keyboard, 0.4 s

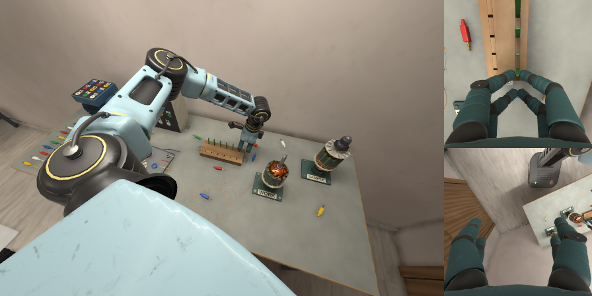R 435 59 -170, 0 100 0, -74 0 67, 112, tips 19 -66 131, 19 66 131, -19 66 131, -19 -66 131. L 98 584 428, -12 99 3, 30 0 95, 5, tips 19 10 131, 19 -11 131, -19 -7 132, -19 6 132. Base. Head 42 54. Camera 649, 0 81 59, 100 0 0

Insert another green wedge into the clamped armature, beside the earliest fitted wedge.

L> r6 s1 x5 thumb 0 -4 -2 index 0 8 -3 middle 0 7 -3 ring 0 -8 -4
